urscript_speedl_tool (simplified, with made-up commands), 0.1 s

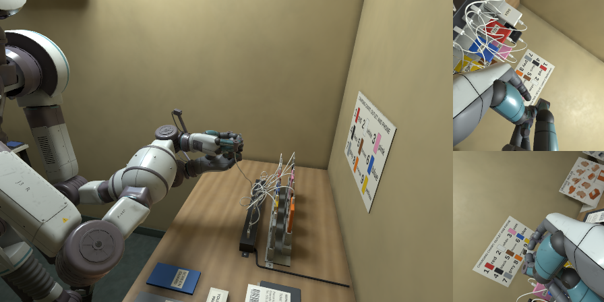R 52 347 814, 93 1 38, 38 -1 -93, 3, tips 25 43 134, 27 73 136, 8 58 78. L 37 374 822, 57 -77 -29, -82 -49 -31, 7, tips 24 -39 153, 23 -77 155, 8 -55 93. Base. Camera 718, 1 44 90, 100 -2 0

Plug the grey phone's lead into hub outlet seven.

right: speedl(in_tool([0.000, 0.000, 0.000, 0.00, 0.00, 0.00]), a=5)
right: rq_move(255)
right: set_thumb([0.000, 0.000, 0.000])
right: set_index([0.000, 0.000, 0.000])
right: set_middle([0.000, 0.000, 0.000])
left: speedl(in_tool([0.003, -0.001, 0.019, 0.00, 0.00, 0.00]), a=5)
left: rq_move(222)
left: set_thumb([-0.013, 0.008, -0.002])
left: set_index([0.000, 0.000, 0.000])
left: set_middle([0.000, 0.000, 0.000])
set_base([0.000, 0.000, 0.00])
